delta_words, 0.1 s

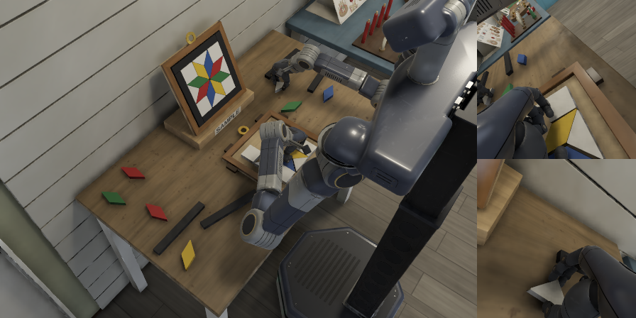R 159 1226 1276, 0 100 0, -58 0 82, 28, tips 15 25 124, 24 68 125, 6 68 125, -10 40 64, -21 39 58. L 189 1212 922, 5 100 -2, -60 1 -80, 28, tips 16 -17 107, 16 -77 108, 6 -43 72, -10 -40 63, -22 -40 55. Base. Camera 1243, 0 80 60, 100 0 0

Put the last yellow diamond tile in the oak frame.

R up 5 close 15t501507499i500496499m500496499r500500497l501499499 L left 17 up 8 near 18 cw 2t500501500i500500500m500500501r500500502l501501503 B500500500
